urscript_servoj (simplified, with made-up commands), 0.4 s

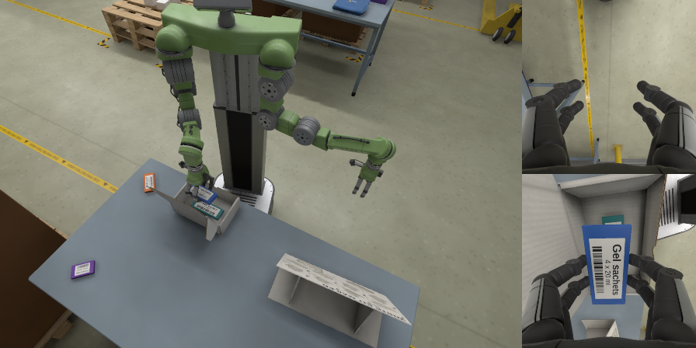R joints -26 -31 83 69 63 -152 -72, 420 -35 956, 10 4 -99, -94 33 -8, 52, tips 18 -36 146, 18 33 146, -18 32 146, -18 -36 146. L joints 74 -4 78 33 51 -136 -39, 207 643 924, 0 0 -100, -96 27 0, 80, tips 19 48 147, 18 -48 147, -18 -48 147, -18 48 147. Torso joints 716. Base. Camera 998 322 1959, -58 -11 -80, -21 98 2
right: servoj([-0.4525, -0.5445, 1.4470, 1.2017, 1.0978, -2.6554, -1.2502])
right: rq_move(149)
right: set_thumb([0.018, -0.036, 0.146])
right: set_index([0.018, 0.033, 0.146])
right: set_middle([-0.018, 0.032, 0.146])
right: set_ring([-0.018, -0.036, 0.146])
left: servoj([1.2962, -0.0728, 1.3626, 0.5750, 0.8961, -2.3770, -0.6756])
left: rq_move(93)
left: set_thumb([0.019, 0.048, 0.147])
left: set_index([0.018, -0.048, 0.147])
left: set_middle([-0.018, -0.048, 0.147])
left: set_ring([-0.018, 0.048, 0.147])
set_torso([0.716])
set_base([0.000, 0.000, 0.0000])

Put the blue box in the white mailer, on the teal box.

right: servoj([-0.4660, -0.4766, 1.4188, 1.0676, 1.1345, -2.6833, -1.2942])
right: rq_move(180)
right: set_thumb([0.018, -0.019, 0.143])
right: set_index([0.018, 0.010, 0.140])
right: set_middle([-0.018, 0.009, 0.140])
right: set_ring([-0.018, -0.012, 0.141])
left: servoj([1.2978, -0.0751, 1.3652, 0.5754, 0.8982, -2.3788, -0.6758])
left: rq_move(94)
set_base([0.000, 0.000, 0.0001])
